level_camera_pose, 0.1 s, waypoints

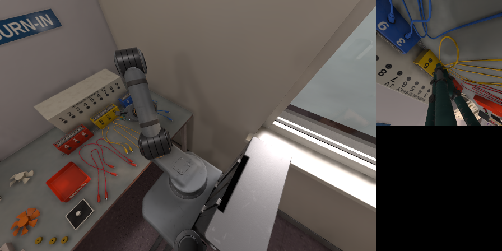R -419 658 534, -75 59 31, 54 81 -24, 14. Base. Camera 725, 0 82 58, 100 0 0
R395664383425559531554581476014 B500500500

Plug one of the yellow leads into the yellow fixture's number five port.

R391668386432557546548582468000
